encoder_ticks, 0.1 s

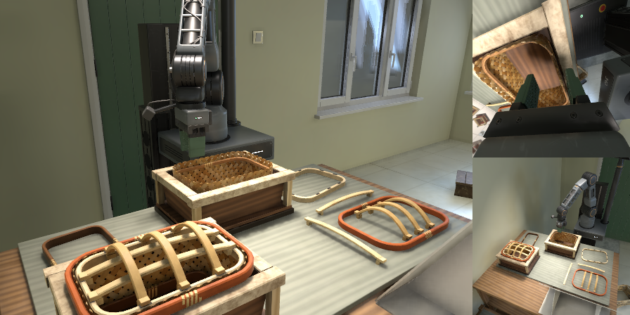R joints 35 6 130 0 44 -118, 327 -190 173, 0 0 -100, -99 13 0, 49. Torso joints 508. Base. Camera 1131 -598 455, -79 53 -32, 56 83 0
2450,2117,3529,2045,2546,708,49,508,0,0,2048

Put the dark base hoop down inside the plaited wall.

2512,2197,3423,2045,2572,749,78,508,0,0,2048
